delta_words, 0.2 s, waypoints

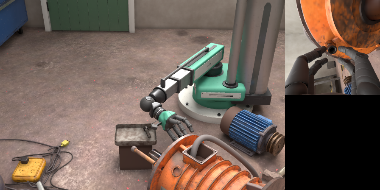R 182 891 1156, 67 20 -71, -12 98 16, 29, tips 19 -22 146, 18 23 146, -18 22 147, -18 -22 146. Camera 1184, 0 51 86, 100 1 0

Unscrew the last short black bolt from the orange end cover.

R left 1 up 8 near 3 tipaway 17 cw 5 tipright 21t500500500i500501500m500500500r500500500
